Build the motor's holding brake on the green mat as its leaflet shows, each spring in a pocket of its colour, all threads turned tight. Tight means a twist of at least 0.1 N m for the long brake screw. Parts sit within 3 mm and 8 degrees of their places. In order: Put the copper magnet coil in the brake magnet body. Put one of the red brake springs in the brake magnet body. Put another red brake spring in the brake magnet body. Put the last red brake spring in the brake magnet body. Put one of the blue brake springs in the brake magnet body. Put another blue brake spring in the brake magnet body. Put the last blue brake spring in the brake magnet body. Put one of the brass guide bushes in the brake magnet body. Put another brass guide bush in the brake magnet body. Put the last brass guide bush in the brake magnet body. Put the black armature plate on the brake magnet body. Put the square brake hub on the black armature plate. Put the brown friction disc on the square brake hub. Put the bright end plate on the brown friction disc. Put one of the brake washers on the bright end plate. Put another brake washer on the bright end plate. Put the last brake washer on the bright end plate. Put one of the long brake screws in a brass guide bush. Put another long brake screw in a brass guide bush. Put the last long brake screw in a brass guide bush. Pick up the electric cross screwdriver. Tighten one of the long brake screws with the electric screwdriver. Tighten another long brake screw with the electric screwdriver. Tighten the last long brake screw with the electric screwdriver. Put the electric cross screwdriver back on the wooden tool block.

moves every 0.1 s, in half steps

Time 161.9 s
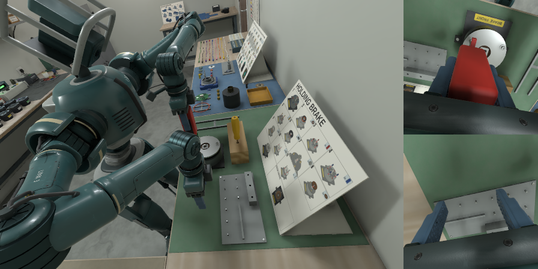C540 R473630334500600500504500600070e429554277 L465602388499600500503500600042e481542462

hold
hold
hold
L500512500
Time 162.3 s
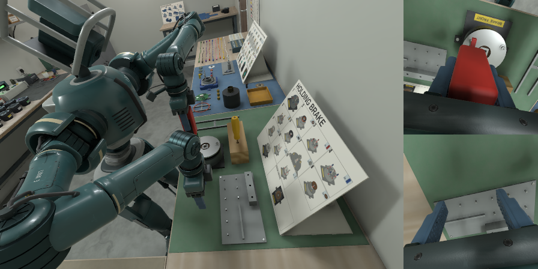C540 R473630334500600500504500600070e429554277 L465603388499600500503500600042e481542462

hold
L500514500
hold
hold
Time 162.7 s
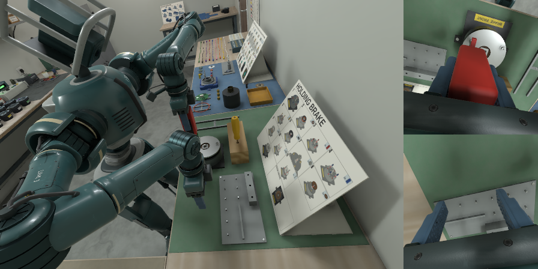C540 R473630334500600500504500600070e429554277 L465603388499600500501500600042e481542462

hold
L500514500500506500500
hold
hold
L500516500
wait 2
L500508500500500500500
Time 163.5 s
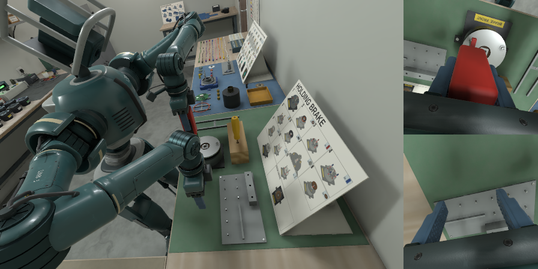C540 R473630334500600500504500600070e429554277 L465603388499600500502500600042e481542462

L500502500500496500500
L500494500
L500486504
L501474522
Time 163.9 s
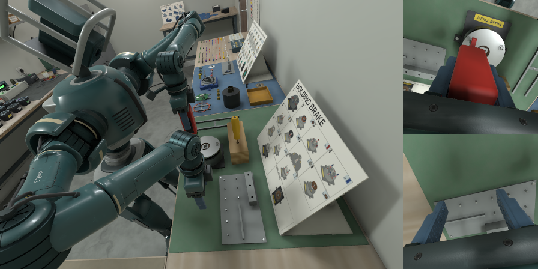C540 R473630334500600500504500600070e429554277 L465601388499600500500500600042e481542462

L503472546500502500500
L503480568e488496572
L504490581500504500500e483502583
L504498575e481508577
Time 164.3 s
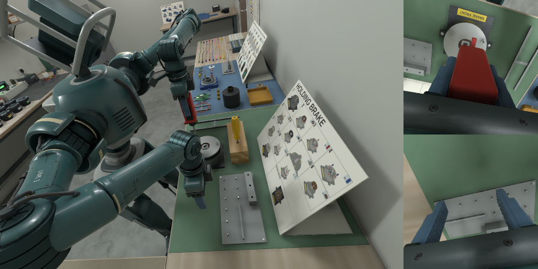C540 R474630334500600500504500600070e429554277 L466597403499600499502501600042e478541476

L503500559502504501500e484510561
L503506535
L501510516
L500508504500500500500
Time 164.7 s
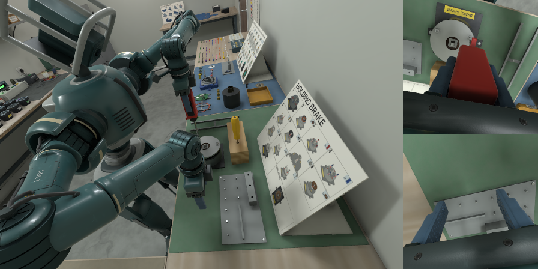C540 R474630334500600500504500600070e429554277 L466599410499600500504500600042e476544485

L500502500
hold
hold
L500502500
L500508500
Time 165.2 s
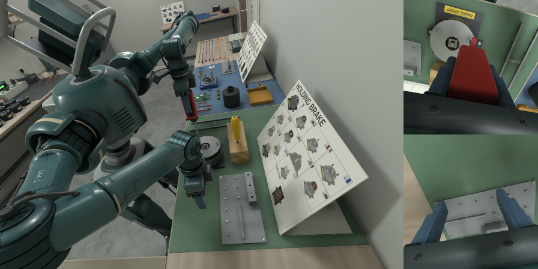C540 R473630334500600500504500600070e429554277 L466600410499600500504500600042e476544485

L500510500
L500508500
L500508500
L500508500
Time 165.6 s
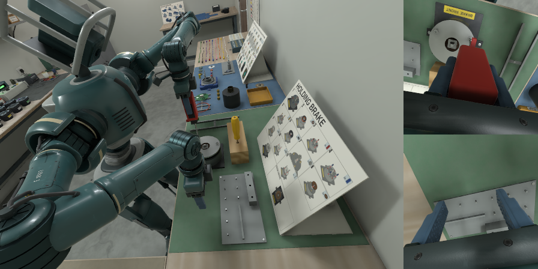C540 R473630334500600500504500600070e429554277 L466601410499600500504500600042e476545485

L500510500
L500512500
L500514500
hold
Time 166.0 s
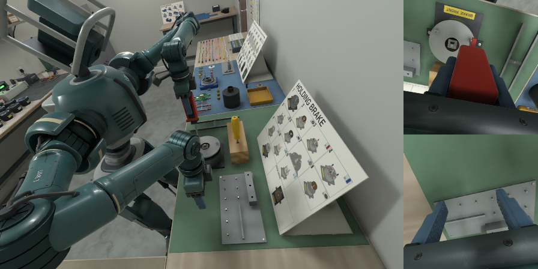C540 R473630334500600500504500600070e429554277 L466602410499600500504500600042e476545485

hold
L502514501
hold
hold
